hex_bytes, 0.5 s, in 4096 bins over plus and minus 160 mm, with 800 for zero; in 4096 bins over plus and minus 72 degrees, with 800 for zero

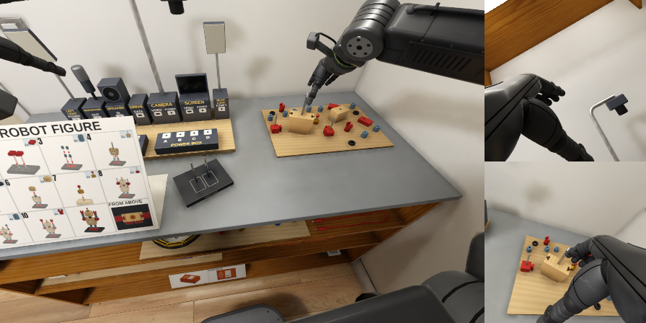R 183 260 484, -25 97 7, 29 0 96, 81, tips 13 -10 103, 18 89 104, 3 90 105, -11 90 102, -24 88 86. L -297 89 335, 15 41 90, 9 90 -42, 81, tips 13 10 103, 18 -89 104, 3 -90 105, -11 -90 102, -24 -88 86. Base. Head -12 48. Camera 1350, 0 74 67, 100 0 0

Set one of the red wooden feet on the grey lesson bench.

7E981380580080080000080080080080080080080080080080080080080080080081D7FB810800800800000800800800800800800800800800800800800800800800A5C2BD9A3800800
